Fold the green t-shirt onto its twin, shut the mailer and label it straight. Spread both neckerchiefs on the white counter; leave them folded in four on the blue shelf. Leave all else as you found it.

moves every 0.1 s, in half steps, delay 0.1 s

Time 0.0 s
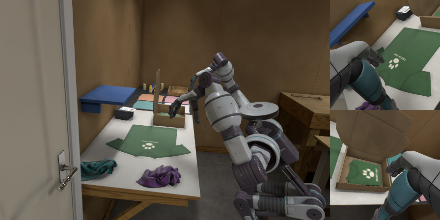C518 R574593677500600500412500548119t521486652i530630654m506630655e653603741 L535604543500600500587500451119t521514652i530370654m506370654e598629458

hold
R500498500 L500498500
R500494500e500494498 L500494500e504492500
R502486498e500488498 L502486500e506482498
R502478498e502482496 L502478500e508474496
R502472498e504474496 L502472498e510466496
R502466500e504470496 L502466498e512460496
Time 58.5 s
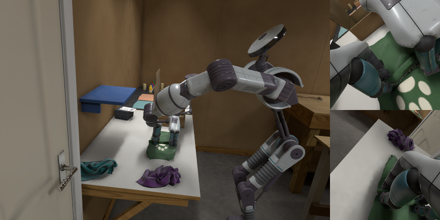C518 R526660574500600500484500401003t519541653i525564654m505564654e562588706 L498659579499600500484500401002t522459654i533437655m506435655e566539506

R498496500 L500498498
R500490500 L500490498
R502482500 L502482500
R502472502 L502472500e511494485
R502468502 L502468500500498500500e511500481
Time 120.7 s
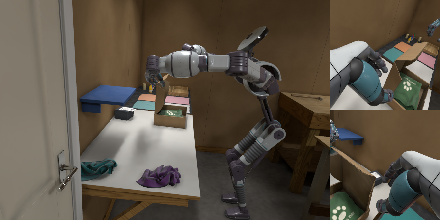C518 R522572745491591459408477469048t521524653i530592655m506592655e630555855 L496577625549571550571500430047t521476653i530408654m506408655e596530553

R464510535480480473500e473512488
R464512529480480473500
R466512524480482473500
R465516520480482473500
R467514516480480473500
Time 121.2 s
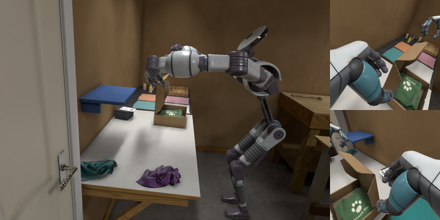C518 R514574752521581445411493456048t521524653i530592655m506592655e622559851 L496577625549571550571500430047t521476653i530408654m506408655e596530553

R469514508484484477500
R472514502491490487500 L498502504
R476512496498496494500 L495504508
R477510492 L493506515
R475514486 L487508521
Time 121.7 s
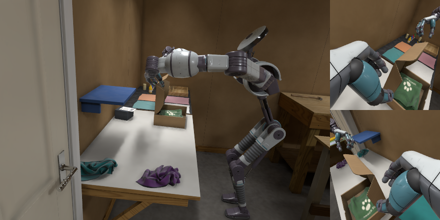C518 R507577753537571440415500447048t521524653i530592655m506592655e611564844 L496578626549571550571500430047t521476653i530408654m506408655e595530554

R475516480e477496484 L484512527
R474516474 L480514533
R474514472 L476514536
R476516468 L477514538
R478516467 L479516538
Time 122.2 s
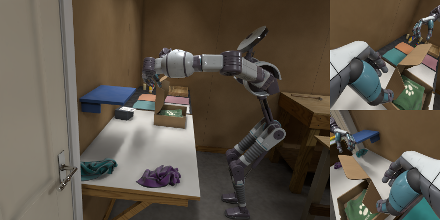C518 R500581747538571440415500447048t521524653i530592655m506592655e604565839 L491581634550571550571500430047t521476653i530408654m506408655e590531559

R480514467 L480514535
R482512469 L480512531
R484510471 L482512527
R486510473 L486510525
R488508479 L487508521
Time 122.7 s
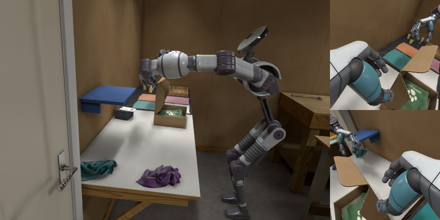C518 R495584739537571441415500447048t521524653i530592655m506592655e598566834 L486585642550571550571500430047t521476653i530408654m506408655e583532566

R491506483 L489506517
R493504488 L493504511
R498502494
hold
L502500500
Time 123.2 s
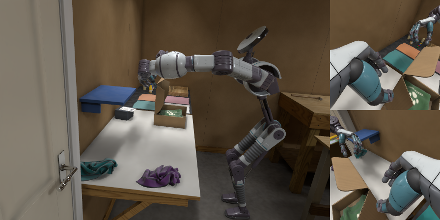C518 R493586736537571440415500447048t521524653i530592655m506592655e595567831 L484586645550571550571500430047t521476653i530408654m506408655e581532568

hold
R500504498 L502504504
R502508494e502496502 L503508508
R505514490 L505514512e502512494
R509518487 L507520518e498512496
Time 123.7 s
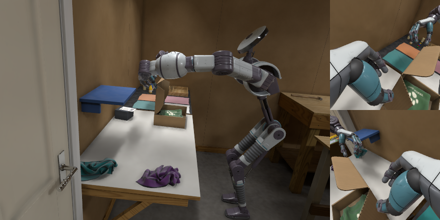C518 R494587735537571440415500447048t521524653i530592655m506592655e595567832 L484587647550571550571500430047t521476653i530408654m506408655e581532568

R511524485498502500500 L511524519
R511524485 L514522523502502500500
R511522485 L512522521
R511522483 L511522519
R511522481 L513522515
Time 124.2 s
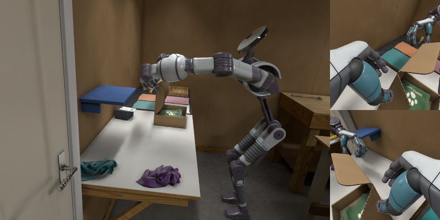C518 R496592731536571439415499448048t521524653i530592655m506592655e597569833 L487592652550570550571500429047t521476653i530408654m506408655e581535568

R511522481 L513522513
R511518483 L513520513
R509516485 L513518513
R509512487 L513512513
R509508487 L511506511
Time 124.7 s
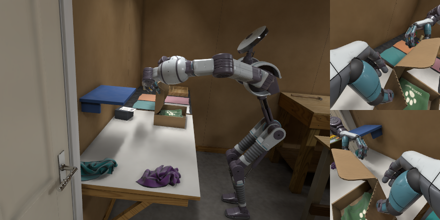C518 R499597727537571439415500448048t521524653i530592655m506592655e597572833 L491598656550570550571500429047t521476653i530408654m506408655e581535566

R509504487 L511502509
R507502487 L511502509
R505502490e502494502 L509500509
R505500490 L509500509
R505500488t501501500 L509500509
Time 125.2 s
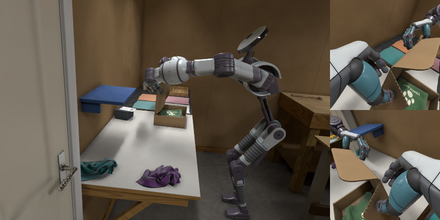C518 R501598724537571440415499448049t521523653i530592655m506592655e598572833 L493598658550570550571500429048t520477653i530408654m506408655e582535566

R505500486 L507500512t502499500
R505500486 L505500512
R503500488 L505500512e502502498
R501500490 L505500510e500504498
R501500490 L505500508e498502500
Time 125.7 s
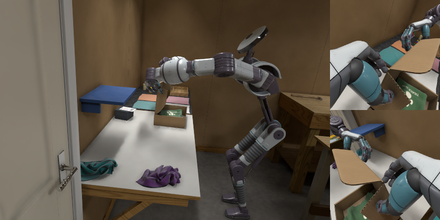C518 R502598721537571440415500448049t520523653i530592655m506592655e597572833 L495598661550570550571500429048t520477653i530408654m506408655e582534565

Rt502502501 L502498506t502498500
Lt503498500
Rt503503500
Lt503497500
hold
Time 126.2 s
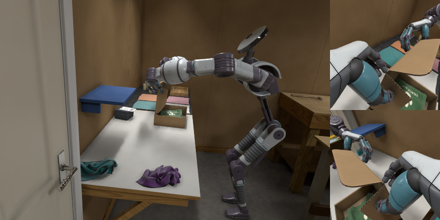C518 R502598720537571440415500448049t521523654i530592655m506592655e597572832 L495598661550570550571500429049t521477653i530408654m506408655e583534565

Rt503503500
Lt503497500
L502500502500500502500
R506498498500502502500 L504500502500500504500
R510498497500502506500 L508498499500500506500t503497500
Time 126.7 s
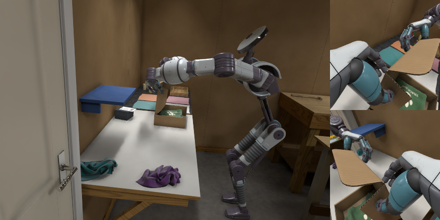C518 R502598720537571440415499448048t521524654i530592655m506592655e597572832 L495599661550571550570501429048t521477653i530408654m506408655e583534565

R516500497501502508500t503503499 L514498499501500508500
R520500497501500510500 L520498499501500510500
R522500496503500512500t502502499 L522500498501500514500
R526502496503502516500 L524502498503500516500t503497499
R530504494501502518500t502501500 L528504496503500516500
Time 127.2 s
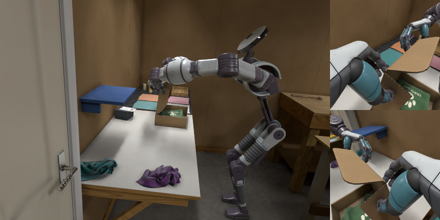C518 R506599719530575441415493448048t522524653i530592655m506592655e600572836 L499599661543575550570508429047t522476653i530408654m506408655e587534561

R532506496501500518500e528492524 L530504498503498518500
R532506496501500518500e528492522 L532504498501498520500t501498500
R532506496503500520500t501501501 L532506496503500520500
R532508494503500520500 L532508498503500520500e536522463
R530512496501500518500 L532512498503500518500t501499500
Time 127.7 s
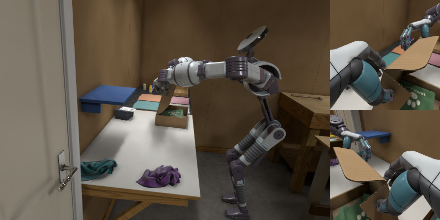C518 R514600718516580442417479448047t522524653i530592655m506592655e608570842 L506600660530580552567521429046t522475653i530408654m506408655e596536552

R530512496501500518500t501500500 L532510496501500518500
R530512496501500518500 L530510496501500518500t500500501
R530514494501500518500 L530512498503500518500
R530516496501502520500t500501500 L530516498503500520500t500500501
R528516494503500520500 L528516496503500520500
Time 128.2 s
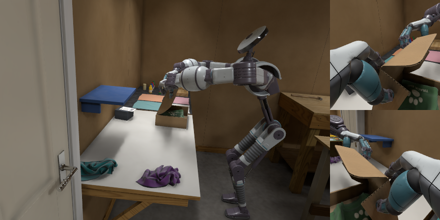C518 R521603717502583444422467448048t522524653i530592655m506592655e615571847 L514603659516583554563533430047t522476654i530408654m506408655e605541543

R528516494503500518500e523496514 L528516496503500518500
R526518496501500518500e523496514 L526518496503500518500
R526520496501500518500t500501500 L526520498503500518500
R526522496501500518500t499501500 L528520498501500520500t500500499i499500501
R524520494501500520500 L526520498501500520500
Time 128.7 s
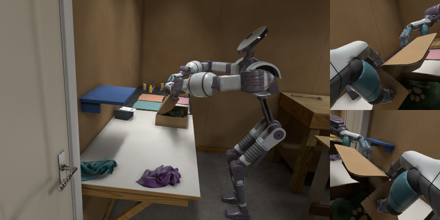C518 R528607717488583446428455447049t522523653i530592655m506592655e621571851 L520607658502583556556546431048t522476654i530408654m506408655e613548537

R524522496503500520500 L524522496503500518500
R522522496503500518500 L524524496503500518500i500501500
R522524496501500518500 L524524496503500520500
R522524494501500518500i501499500 L522526498503500518500t501499500e529530484
R520524497501500520500 L522528498501500518500i501502499e525528488
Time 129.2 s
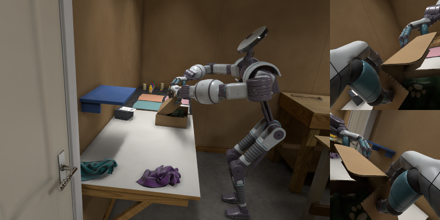C518 R534613716474581448437444446049t521523653i530592655m506592655e627578853 L526613657487581558547556432049t521477653i529407655m506408655e622557531

R518524497501500520500 L520526499501500518500e523532490
R518526497501500518500t501503500 L520528499503500518500t501498500e523534490
R516526497501500518500i499500500 L518528499503502518500i500502500e520532493
R514524497501500518500t501503499 L516524499503502516500e516526495
R512520497501500514500 L512522499501500514500i500503500e514516495
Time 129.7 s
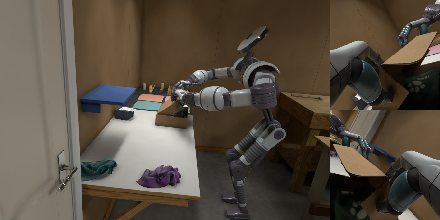C518 R538619715461576449447436444049t521523654i530592655m506592655e634590853 L531619657474576559537565433049t522477653i530407655m506408655e628564529

R508518499501500512500t501503499 L510522499501500512500e508510497
R506512500501502510500 L508516499501500510500e504506500
R506514500501502508500 L506516500503500508500e502504500
R502508498500500506500 L502512500i500504499
R500504498t501504500 L500508502500500502500
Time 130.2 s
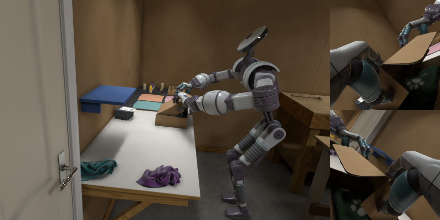C518 R541622715453573450454432444049t521523653i530592655m506592655e639600853 L533622657466572560531569434048t522476653i530407655m506408655e631567528

hold
Lt500498501
L498502500i500504500
R498500500
R494500500 L494502500 B498500500
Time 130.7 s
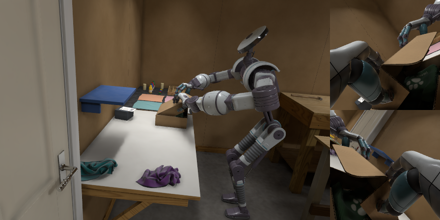C518 R541623715453573450454431444049t521523653i530592655m506592655e640600853 L533623657466572560530569434048t522476654i530407654m506408655e631567528

R490500499t501504500 L488502503 B496500500
R486498499 L484502503t500498499 B493500500
R482498499 L480502501 B490500500
R478500500 L476502502 B488500500
R474498502 L472502502 B487500500
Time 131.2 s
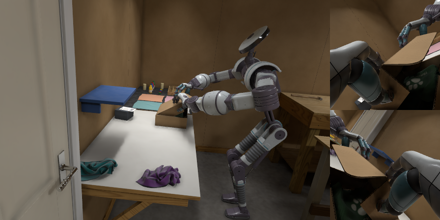C518 R540623715453573450454431444048t521524653i530592655m506592655e640600852 L533623657466572560530569434048t521477653i530408655m506408655e631567528

R472500502 L470502504 B486500500
R470500500 L468502502 B484500500
R468500502 L468502502 B484500500
R470498502 L468500502 B485500500
R472498502 L470500504 B486500500
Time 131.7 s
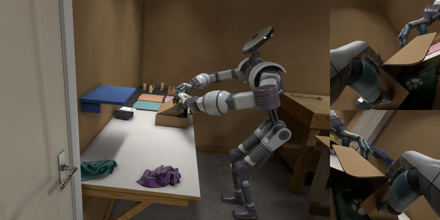C518 R540623715453573450454431444048t521524653i530592655m506592655e643598850 L533623657466572560530569434048t521477653i530408655m506408655e633566530

R474500500 L472502504 B487500500
R478500500 L478502502 B489500500
R482498499 L482502501 B491500500
R488500501 L486502501 B493500500
R492502501 L492504503i500503500
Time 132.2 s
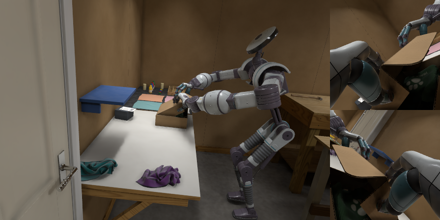C518 R541623715453573450454431443048t521524653i530592655m506592655e645596848 L533623657466572560530569434048t521477653i530408655m506408655e635566532

R496500500 L496502502t501497500
hold
Lt501496499
hold
hold
R500496504t501502500i500499500m500498500 L498498500496502500500
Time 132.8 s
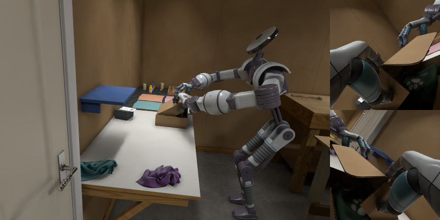C518 R540623715453573450454431444048t521524653i530592655m506592655e646596848 L533623657466572560530569434048t521477653i530408655m506408655e635566532

R501494510500502498500t501501500i500495500m500495500 L498496500494504498500
R501490516500504498500t500501500i500495500m500494500 L496494500490508499500i500503499e479456512
R501488518500506498500t500501500i500495500m500494500 L496496500486510499500t501497500
R501486518502506498500i500495500m500494500 L494494498484510499500
R503484518502506498500i500495500m500494500 L496494498482512497500
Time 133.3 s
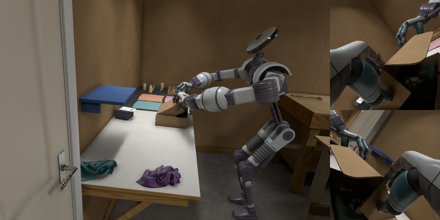C518 R541621718453573451452432445042t521524653i530587655m506586655e648594849 L533622656469576557527564428047t522476653i530408654m506408655e631558534

R501480518502506498500i500495500m500494500 L494492498478514498500t500497500
R501478518500508496500i500494500m500494500 L492490501476514498500i500503500
R501476516500510496500i500494500m500494500 L492490501474516498500
R503476512502510496500i500494500m500494500 L494490500472518496500t500501500
R500470506502514496500i500494500m500494500 L494492502472518496500t500503500i500501500
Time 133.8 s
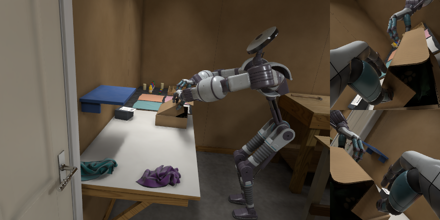C518 R541616722452575455446434448032t521525653i529578655m506577655e651592851 L532620655476586545518549415044t522473653i530409654m506408655e624541541

R500468500502518494500i500494500m500494500 L494492504474516496500
R503466488503522492500i500494500m500494500 L494494502476514498500
R507462479505526490500i500494500m500494500 L494494502480514497500e475450542
R510460473505530488500i500494500 L496496502482512497500i500499500
R510460467503530488500t501509499i500497499m500498499 L496496502482512497500
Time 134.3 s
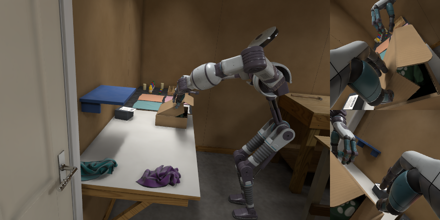C518 R542607722450579465434439456023t521525653i529569655m506567655e647595849 L531619655483595528506529405047t522476653i529409655m506408655e615523553

R511466463503530490500t501519497i500492496m500496497 L496496504482512499500
R511472461505528490500t500506500i500499500m500499500e420508445 L496496506482512499500i501501500
R513482459505528490500t500503501e416508440 L498498504486510499500
R513492457505528490500t499502501m500501501e415512430 L500498502490506499500
R515498451505528490500t500506500e412518420 L502502500494502500500
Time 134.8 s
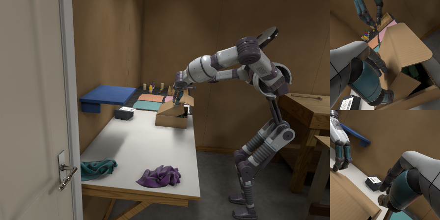C518 R545600713451585480419448474008t522536653i529564655m506564654e629598837 L530618656486598515496515401047t522476653i530408655m506408655e610513563

R512496445505528492500t500507500e409512408 L500500500
R514500441505528492500t500506500e409512400 L502504500
R514500439504528494500t500505500e414510392
R516502439505528492500t500505500e418504387 L502504500
R518500441505528492500t500505500e424498385 L502502500500502502500i499500500
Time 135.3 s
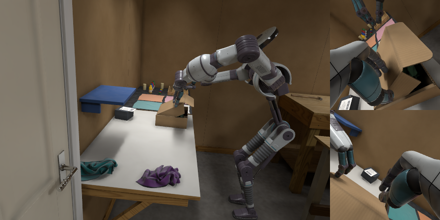C518 R548599700455589494411455495000t521545653i529565655m506564654e608602814 L530618655487598513495512401048t522476653i530408655m506408655e610511565

R522500444506524496500t500505500e437498396
R525504450504518502500t500503499i500497499m500499500e454500413 L502504498500500502500
R527510456505510510500t501513495i500490496m500496498e470496438
R529518460503504514500t503523491i499483493m501493496e471468464 Li501500500
R528524466503502516500t502517494i499488495m501496498e467418484 L502502502500500502500
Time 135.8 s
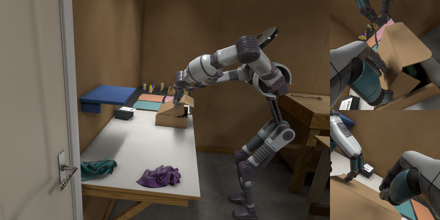C518 R554600688455589504411455510000t521550653i530564655m506563654e594602791 L530619655485598513495512401048t522476653i529407655m506408655e610512564

R526526474503502514500t501508497i500494497m500499500e461374489
R524524476503500512500t501499500i501498499m499502501e461346483
R525528478501500510500t500498500i501499500e464340466
R523526482501500508500e472352450 L500502498
R521524486502500506500m500501500e480368443 L502502498500500502500
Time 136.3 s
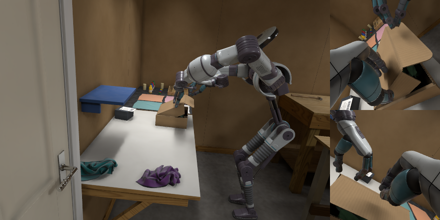C518 R560607681443582506419442510000t521550652i530565655m506562654e584571785 L531619655485598513495512401048t522476653i530408655m506408655e610512564

R517518489502500504500t501502499i500498499e488394441
R515516491500502502500t502513495i500491496m501496498e492418444 L502502500i500501500
R510510495500502500500t503522491i499486493m501493497e497452462
Rt502513495i499491496m501496498e499476486
Rt501505499i499497499m500499500
